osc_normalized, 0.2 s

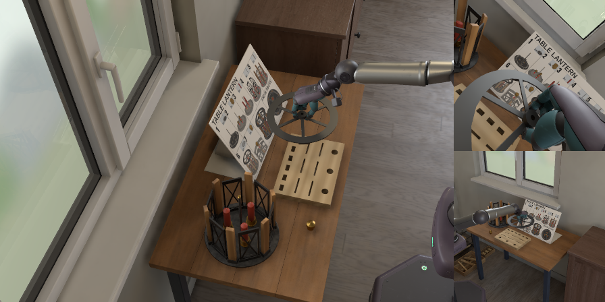R 616 -274 204, 8 2 -100, 98 18 9, 8, tips 13 31 124, 16 62 125, 7 45 62, -10 43 56, -22 41 51. Base. Camera 410 1055 1631, 22 -60 -77, -96 -28 -5

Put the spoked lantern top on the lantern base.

[0.019, 0.110, 0.110, 0.000, 0.001, -0.017, 1.00, 0.000, 0.000, 0.000, 0.000, 0.000, 0.000, 0.000, 0.000, 0.000, 0.000, 0.000, 0.000, 0.000, 0.000, 0.000, 0.000, 0.000, 0.000]
